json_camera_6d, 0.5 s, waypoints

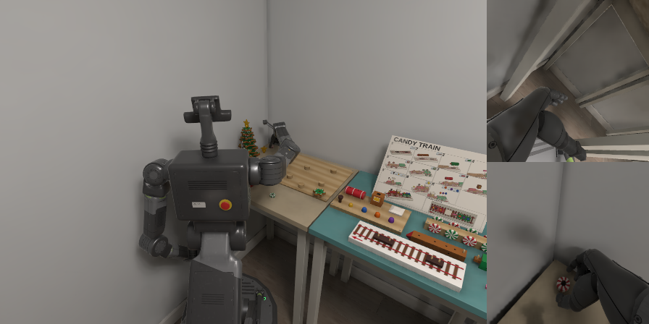R 194 -118 1818, -31 71 63, 49 -45 75, 31, tips 15 15 124, 15 79 126, 6 43 74, -10 40 66, -21 39 59. L -77 510 1509, 95 27 -13, -18 17 -97, 96, tips 15 12 123, 21 -106 124, 4 -106 125, -13 -107 122, -28 -104 102. Base. Camera 1670, -6 -87 -49
{"right": {"position": [0.194, -0.118, 1.818], "rotation": [-0.819, -0.535, 0.208, 0.485, -0.452, 0.748], "gripper": 0.031, "thumb": [0.015, 0.015, 0.124], "index": [0.015, 0.079, 0.126], "middle": [0.006, 0.043, 0.074], "ring": [-0.010, 0.040, 0.066], "little": [-0.021, 0.039, 0.059]}, "left": {"position": [-0.077, 0.510, 1.509], "rotation": [0.238, -0.947, -0.215, -0.182, 0.174, -0.968], "gripper": 0.096, "thumb": [0.015, 0.012, 0.123], "index": [0.021, -0.106, 0.124], "middle": [0.004, -0.106, 0.125], "ring": [-0.013, -0.107, 0.122], "little": [-0.028, -0.104, 0.102]}, "base": [0.000, 0.000, 0.000]}

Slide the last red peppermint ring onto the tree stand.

{"right": {"position": [0.193, -0.116, 1.819], "rotation": [-0.820, -0.534, 0.208, 0.485, -0.453, 0.748], "gripper": 0.000, "thumb": [0.015, 0.024, 0.124], "index": [0.015, 0.064, 0.125], "middle": [0.006, 0.043, 0.075], "ring": [-0.010, 0.040, 0.066], "little": [-0.021, 0.039, 0.059]}, "left": {"position": [-0.077, 0.510, 1.509], "rotation": [0.237, -0.947, -0.218, -0.182, 0.177, -0.967], "gripper": 0.096, "thumb": [0.015, 0.012, 0.123], "index": [0.021, -0.106, 0.124], "middle": [0.004, -0.106, 0.125], "ring": [-0.013, -0.107, 0.122], "little": [-0.028, -0.104, 0.102]}, "base": [0.000, 0.000, 0.000]}
